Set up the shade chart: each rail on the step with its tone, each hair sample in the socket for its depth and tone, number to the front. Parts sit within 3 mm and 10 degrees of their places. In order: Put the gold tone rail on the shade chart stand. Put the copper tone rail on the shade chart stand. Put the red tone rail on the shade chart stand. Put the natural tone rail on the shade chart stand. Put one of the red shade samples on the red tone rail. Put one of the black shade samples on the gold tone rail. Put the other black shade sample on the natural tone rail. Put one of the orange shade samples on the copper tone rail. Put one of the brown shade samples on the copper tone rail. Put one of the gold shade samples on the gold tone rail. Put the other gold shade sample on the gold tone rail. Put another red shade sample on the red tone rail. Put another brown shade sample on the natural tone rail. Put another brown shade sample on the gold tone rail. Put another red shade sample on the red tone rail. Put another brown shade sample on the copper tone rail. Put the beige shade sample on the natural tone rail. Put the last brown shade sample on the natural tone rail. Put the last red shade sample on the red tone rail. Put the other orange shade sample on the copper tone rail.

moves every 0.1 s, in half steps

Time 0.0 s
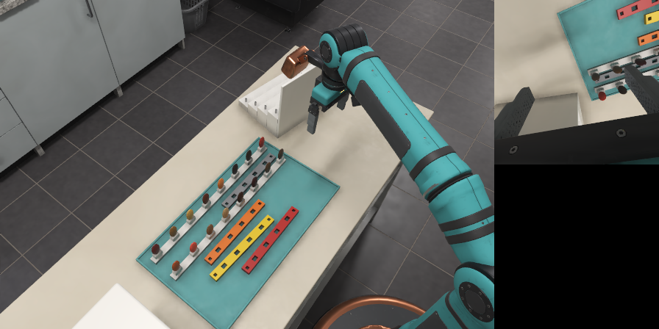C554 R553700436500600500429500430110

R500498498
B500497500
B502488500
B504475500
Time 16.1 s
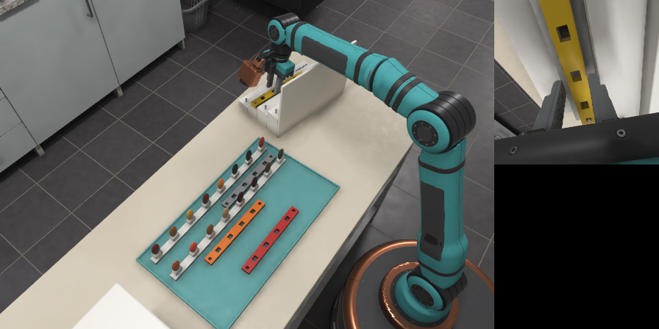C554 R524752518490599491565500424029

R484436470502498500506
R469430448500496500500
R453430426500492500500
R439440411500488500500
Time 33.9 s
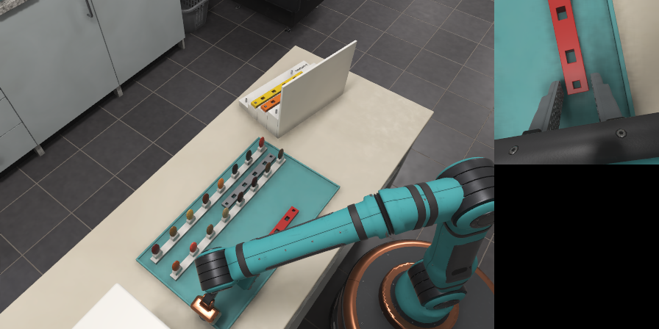C554 R503766361529588537579500439035

R502508500
hold
hold
hold
R502496500500500500483
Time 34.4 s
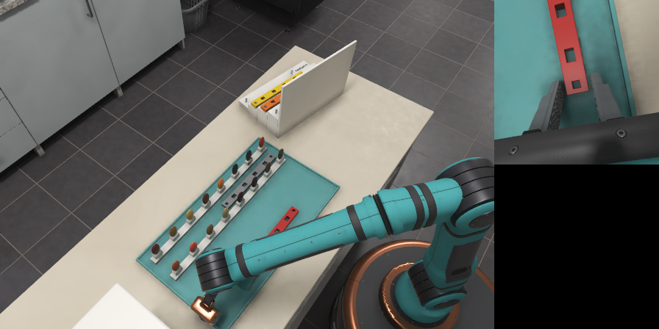C554 R503767361529588537579500439035

hold
hold
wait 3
R503480504
R501460510
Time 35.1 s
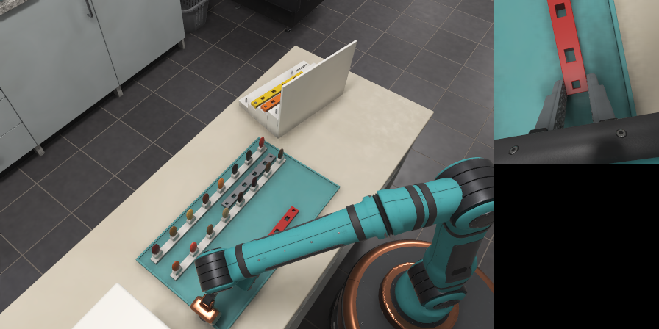C554 R503767361529588537579500439026

R494442533
R488436556
R481432579
R476430592
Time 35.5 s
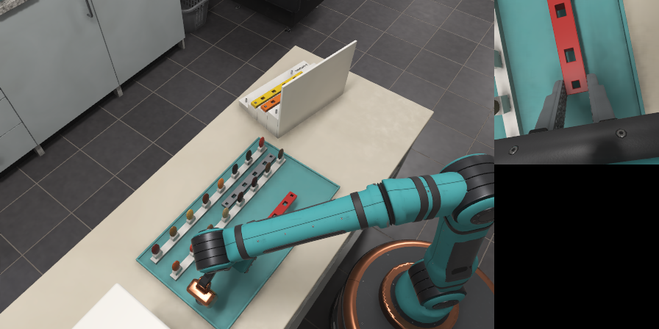C554 R501757368529589537579500439026

R476432602
R472438607
R471446611502502498500
R469454613
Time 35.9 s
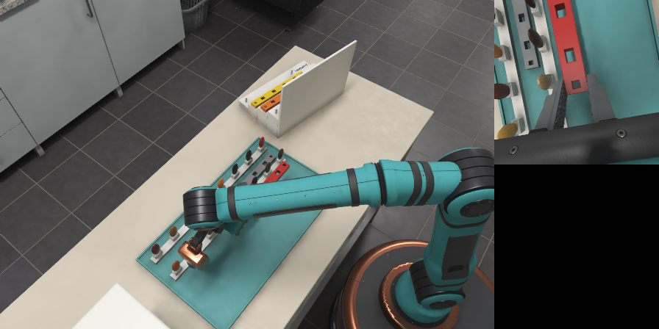C554 R494744389529589536579499439026

R467462616
R468466617500502500500
R468472619
R468476619
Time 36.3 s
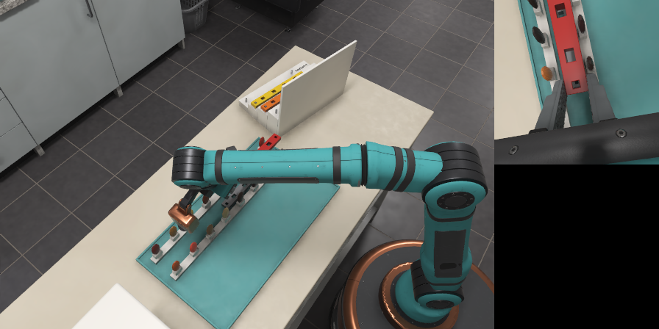C554 R488738411530589535578498437026

R472480621502502498500
R478482620500504498500
R489484623500504498500
R501484623500506498500
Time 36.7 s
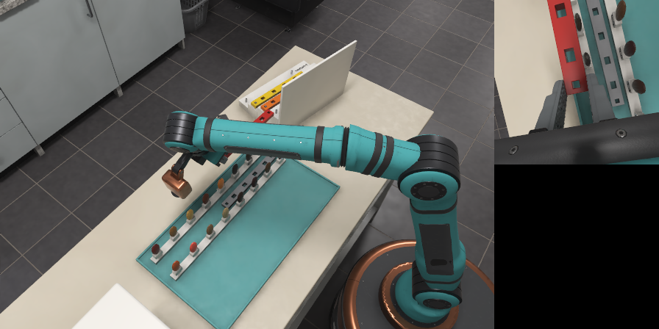C554 R483736434532589534577497436026

R517488623499506496500
R534492618497508494500
R557496609495510495500
R576500597495512495500
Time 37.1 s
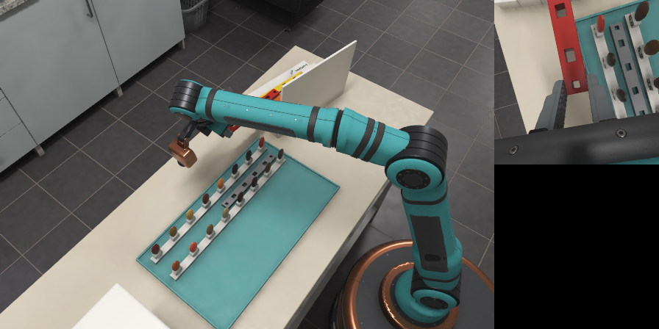C554 R488735456536588530573493432026

R593504586495512495500
R600506579497512492500
R601508577497510494500
R601508575497508494500
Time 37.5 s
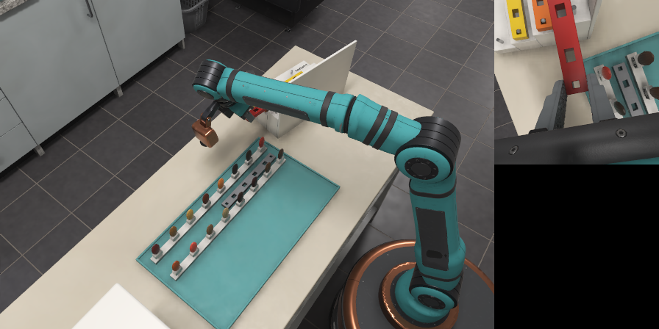C554 R505736472541588524567489427026

R599506571497506496500
R592506564
R573502548500502498500
R553502533
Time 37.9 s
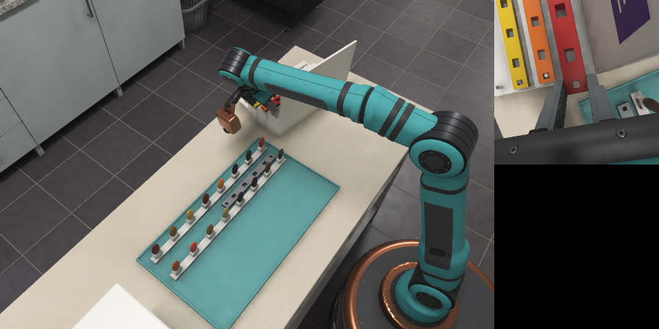C554 R521738484543588522565486425026

R529500518
hold
hold
hold
hold
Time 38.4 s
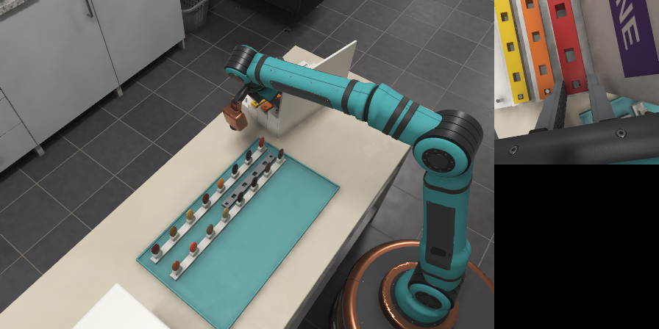C554 R525738487544587522565486425026

R504500497
R503504495
R503508494
R503510492
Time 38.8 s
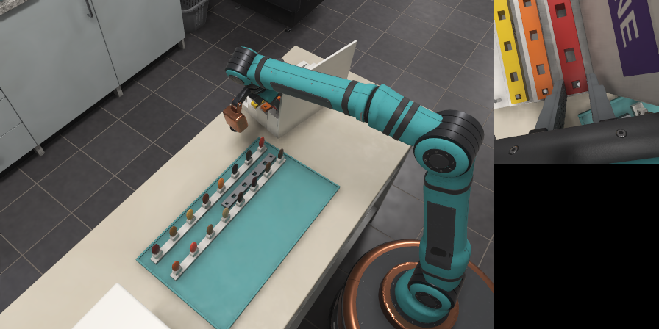C554 R525739486544587522565486425026

R503510494
R503510495
R502510500
R502510500500502502500
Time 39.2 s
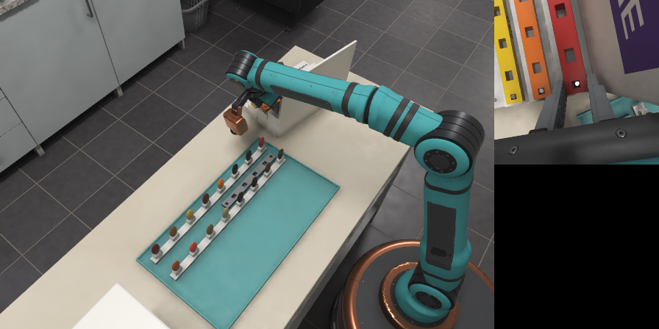C554 R525742485544587522565486425026

R502510500502502502500
R504510497
R504508497
R502506500
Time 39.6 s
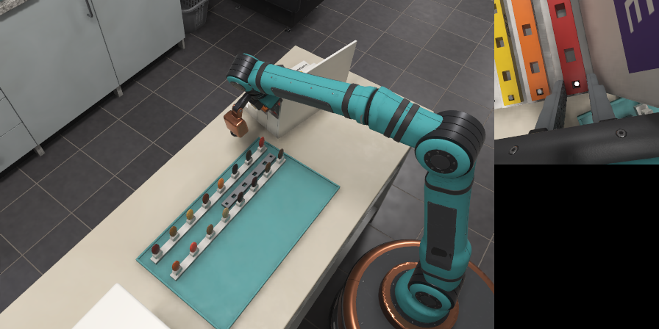C554 R525744485543587522565487425026

R502502500
hold
hold
hold
R500498500500500502510
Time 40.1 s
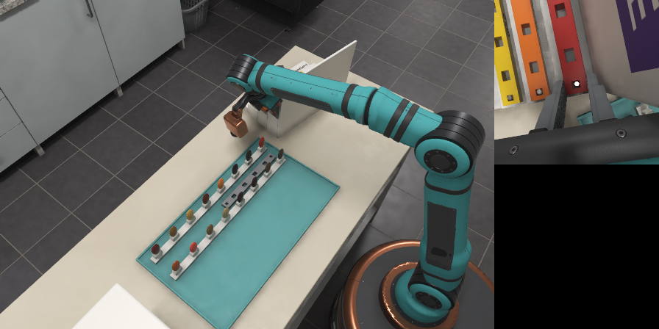C554 R525745485543587522565487425028

R500498502500500502503
hold
R502496500
hold
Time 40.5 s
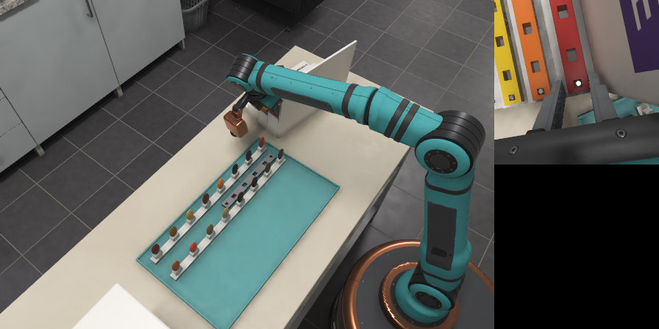C554 R525745485543588522565488425029

hold
hold
hold
R497484496
R493472493
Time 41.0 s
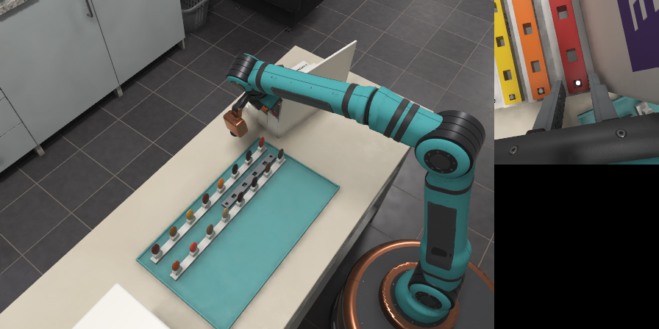C554 R525743485543588522565487425029

R485464492
R477466491
R457470482499498504500
R441474464493498509500
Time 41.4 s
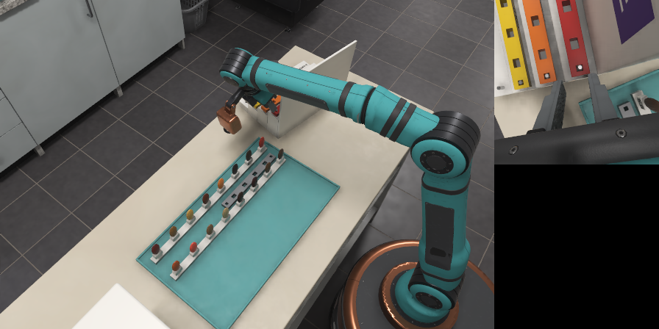C554 R518738483541589522565488425029

R440486430485494520500
R452498398478490531500
R466508373473488540500
R476510366472488544500
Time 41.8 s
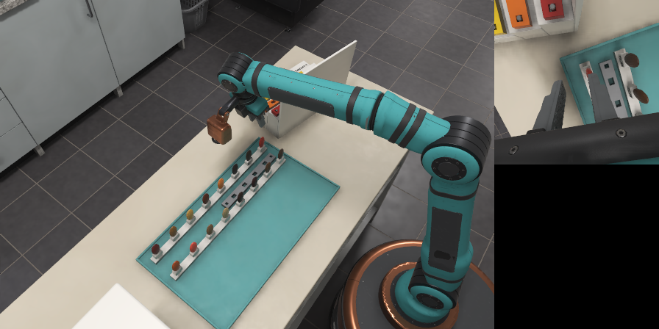C554 R510738464522597511572491431029

R478516366470488543500
R478522370470488543500
R479540380473490536500
R484560397478492529500
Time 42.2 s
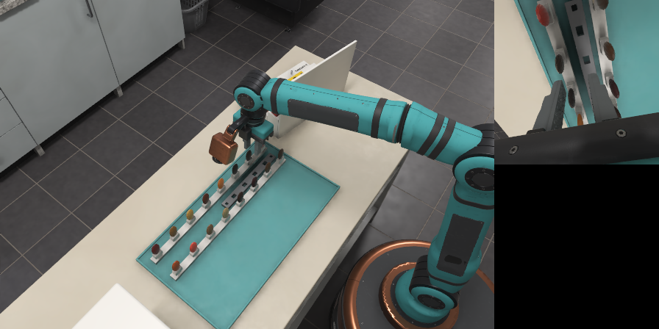C554 R506742443500600496577497437029

R490584431487496520500
R497594464493498511500
R502584488
R503562495
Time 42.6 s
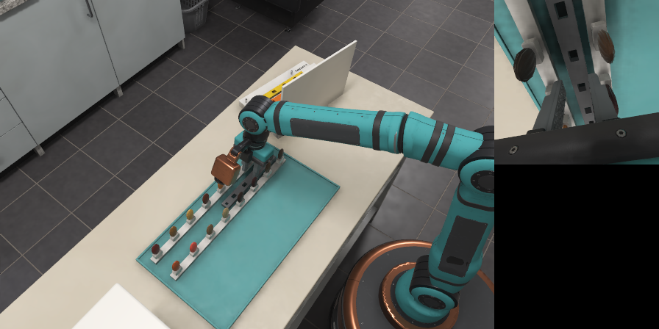C554 R504760434492599490579500438029

R504532499
hold
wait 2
R502498500
R502502500
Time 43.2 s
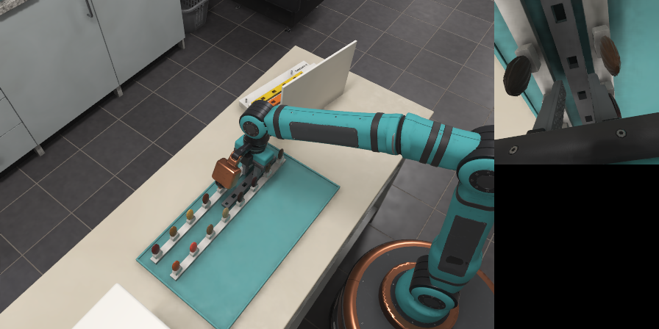C554 R504763434492599490579500438029

R502506500
R502510500
R504510499
R504510499
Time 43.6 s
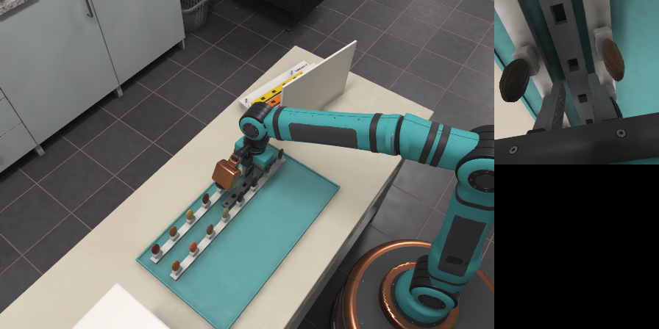C554 R504765434492599490579500438029

R504510499
R502510500
R500514500
R502498500
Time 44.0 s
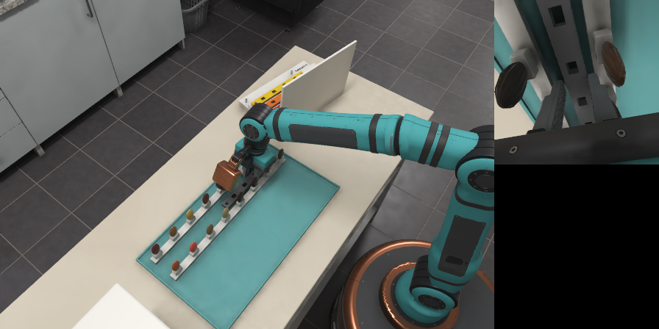C554 R505766434492599489579500438029

hold
hold
R502498500
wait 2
R500498500
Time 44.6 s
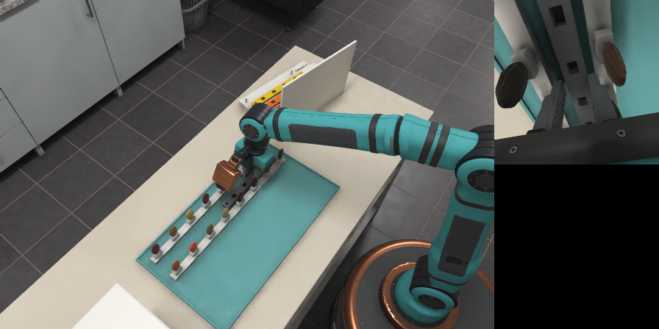C554 R505766434492599489579500438029

R498496502498500502500
R496496503
hold
R500500502
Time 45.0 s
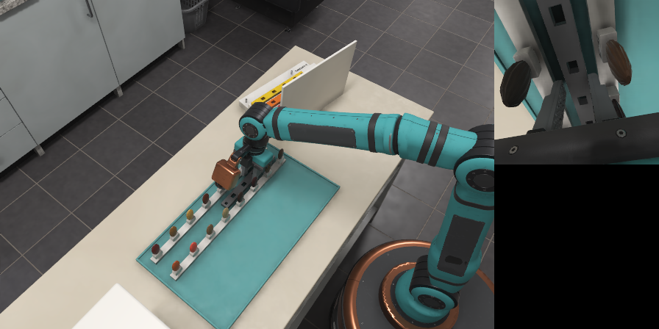C554 R504766434491599489579500438029

R502504500
R502508500
R502510500
R502508500
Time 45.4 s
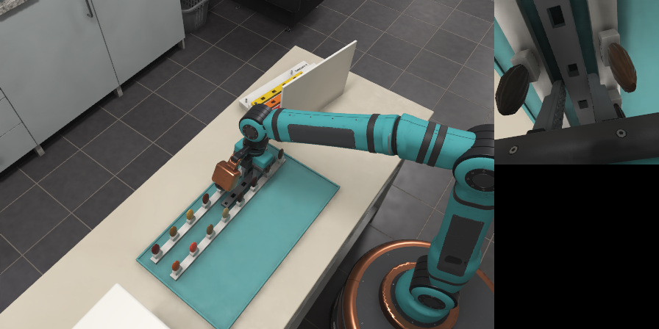C554 R504768434491599489579500438029

hold
hold
hold
R502498500500500500490
hold
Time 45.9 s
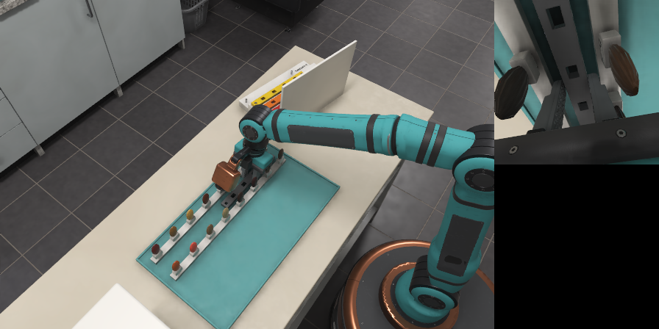C554 R504768434491599489579500438026

hold
hold
R502496500500500500492
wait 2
R504478499
R504456499
